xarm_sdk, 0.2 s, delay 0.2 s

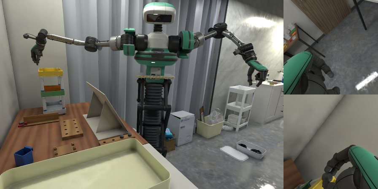R -23 -912 398, 0 0 -100, -54 -84 0, 14, tips 15 31 124, 23 60 125, 6 61 125, -10 43 56, -22 42 51. L 341 534 345, 0 -1 -100, -91 -41 0, 11, tips 15 -28 124, 16 -65 125, 6 -43 74, -10 -41 66, -21 -39 60. Base. Camera 1199 -126 479, -97 2 -25, 1 100 4
right.set_servo_cartesian([-22.5, -912.0, 398.0, -179.8, 0.1, -32.7])
right.set_gripper_position(128)
right.move_thumb(15.0, 31.4, 124.1)
right.move_index(23.2, 60.4, 125.2)
right.move_middle(6.2, 61.1, 124.7)
right.move_ring(-10.1, 43.3, 55.7)
right.move_little(-22.0, 41.8, 50.8)
left.set_servo_cartesian([340.5, 533.8, 345.4, 179.8, -0.5, -66.1])
left.set_gripper_position(99)
left.move_thumb(15.4, -28.2, 124.1)
left.move_index(15.5, -65.4, 125.0)
left.move_middle(6.4, -43.5, 74.3)
left.move_ring(-9.7, -40.6, 66.1)
left.move_little(-20.9, -38.8, 59.8)
base.move(0.0, 0.0, 0.0)

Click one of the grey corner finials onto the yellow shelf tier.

right.set_servo_cartesian([-66.7, -913.6, 381.6, -179.9, 0.0, -29.2])
right.set_gripper_position(2)
right.move_thumb(17.0, 46.7, 119.6)
right.move_index(22.1, 52.3, 122.6)
right.move_middle(6.0, 54.2, 121.3)
right.move_ring(-10.2, 43.5, 55.5)
right.move_little(-21.3, 41.0, 51.4)
left.set_servo_cartesian([340.4, 533.9, 344.7, 179.8, -0.5, -66.1])
left.set_gripper_position(104)
left.move_index(15.4, -65.3, 124.9)
left.move_middle(6.4, -43.7, 74.0)
left.move_ring(-9.7, -40.7, 66.1)
left.move_little(-20.7, -38.8, 59.8)
